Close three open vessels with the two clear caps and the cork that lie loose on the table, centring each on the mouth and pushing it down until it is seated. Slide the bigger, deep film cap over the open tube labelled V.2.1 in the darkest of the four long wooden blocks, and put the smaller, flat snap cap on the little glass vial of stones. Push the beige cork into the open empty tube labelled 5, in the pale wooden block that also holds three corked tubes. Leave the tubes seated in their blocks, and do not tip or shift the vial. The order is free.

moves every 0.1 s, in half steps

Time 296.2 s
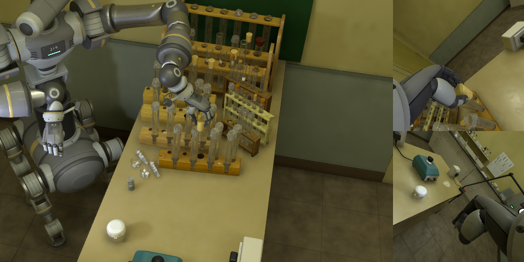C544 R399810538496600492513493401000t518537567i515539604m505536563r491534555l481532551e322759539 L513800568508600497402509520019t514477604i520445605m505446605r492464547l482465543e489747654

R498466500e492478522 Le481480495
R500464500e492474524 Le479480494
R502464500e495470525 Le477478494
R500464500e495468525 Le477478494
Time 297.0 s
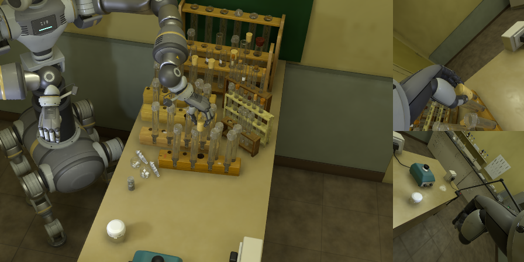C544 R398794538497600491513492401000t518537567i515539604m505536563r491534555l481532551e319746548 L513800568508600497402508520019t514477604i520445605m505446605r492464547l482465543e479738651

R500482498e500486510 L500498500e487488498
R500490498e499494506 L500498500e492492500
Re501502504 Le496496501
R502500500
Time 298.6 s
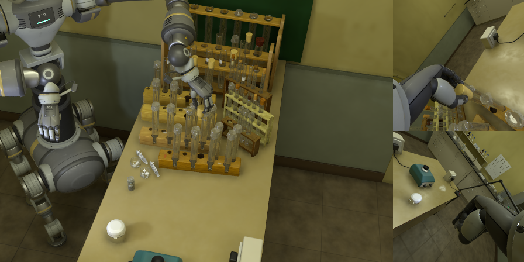C544 R399792538496600492513493401000t518537567i515539604m505536563r491534555l481532551e318745550 L514799586504600498419504558019t513477605i520445605m505446605r492464547l482465543e484735675

L503496550503534504500e512520573
L503494550503534504500
L504496552505536503500
L503494550503536504500
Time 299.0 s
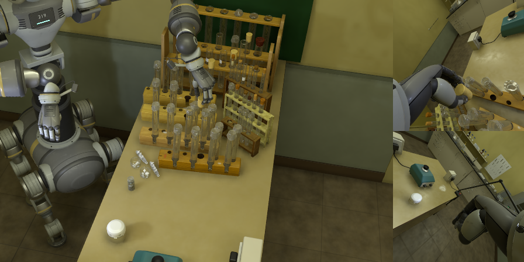C544 R399792538496600492513493401000t518537567i515539604m505536563r491534555l481532551e318745550 L514798597501600500437501578019t513478605i520445605m506446605r492464547l482465543e486738690

L501496551503536504500t501489497i499504499m499505498
L503496550505534503500
L503496550505534503500
L501496551502536502500i499505499
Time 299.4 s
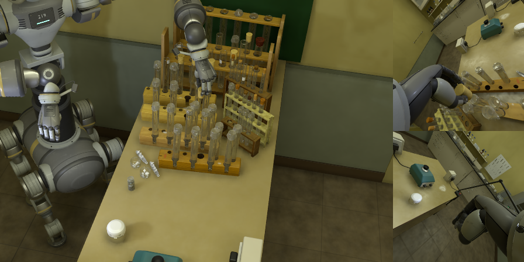C544 R399792538496600492513493401000t518537567i515539604m505536563r491534555l481532551e318745550 L514797608499600502459498591020t513478605i520445605m505446605r492464547l482465543e485741702

L501496551502536502500
L499496551505536503500
L497496551505536503500
L496498554504536501500
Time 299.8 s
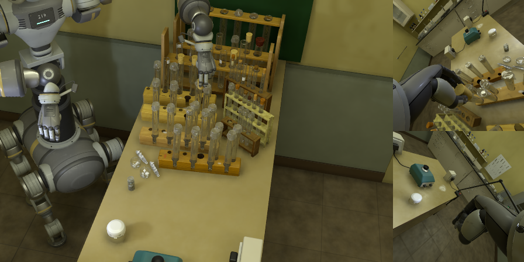C544 R399792538496600492513493401000t518537567i515539604m505536563r491534555l481532551e318745550 L514796619498600505485495599020t513478604i520445605m505446605r492464547l482465543e483744711

L492498554502536502500
L488500555502536502500
L484500556504536501500
L478500559504536501500
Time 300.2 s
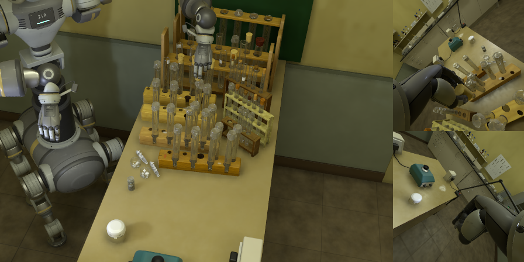C544 R399792538496600492513493401000t518537567i515539604m505536563r491534555l481532551e318745550 L511796632499600507512493599020t513478604i520445605m505446605r492464547l482465543e481747719

L473502560504536501500
L467504563504534501500
L460506567504534499500
L454506570504536499500
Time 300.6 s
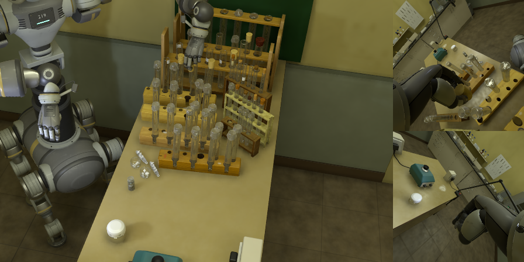C544 R399792538496600492513493401000t518537567i515539604m505536563r491534555l481532551e318745550 L503797646501599510538490592020t513478604i520445605m505446605r492464547l482465543e476750728

L450508570506536499500e468524547
L450508570506536499500e466528547
L450508568504534499500t501488497i499506498e466530545
L448508571504534499500t501486496i499507498m500506498e462528546
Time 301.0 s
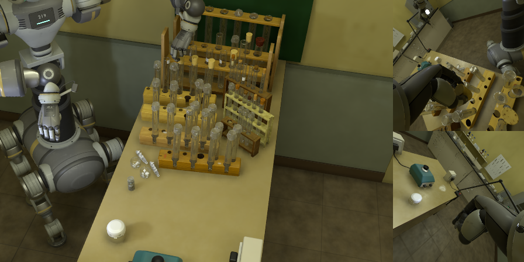C544 R399792538496600492513493401000t518537567i515539604m505536563r491534555l481532551e318745550 L491799661506599512561487578020t513478605i520445605m505446605r492464547l482465543e469756739

L446508571504536499500t501485496e460524546
L448506569504534499500i499507498m500507498e459524540
L455506561504530499500e462522536
L463506552504526499500e467518529
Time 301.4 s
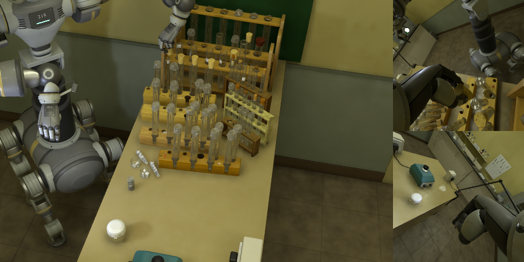C544 R399792538496600492513493401000t518537567i515539604m505536563r491534555l481532551e318745550 L481800676510599513578484561019t513477604i520445605m505446605r492464547l482465543e460762748

L473506540504520499500
L480504526502512500500
L490502512502506502500
hold
